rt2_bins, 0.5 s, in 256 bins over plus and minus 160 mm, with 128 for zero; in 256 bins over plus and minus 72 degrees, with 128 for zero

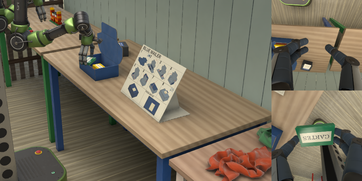R 332 -336 244, -3 4 -100, -77 -64 0, 80, tips 0 -51 145, 12 47 146, -12 46 146. L 331 345 311, 13 -1 -99, 5 100 -1, 40, tips 0 29 145, 12 -28 147, -12 -28 146. Base. Camera -522 -2191 995, 48 77 -42, 85 -53 0

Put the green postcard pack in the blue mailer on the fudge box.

0 128 128 128 128 128 128 123 128 128 128 128 128 128 128 128 128 128 128 128 128 128 128 174 128 128 128 128 128 128 128 128 128 117 154 128
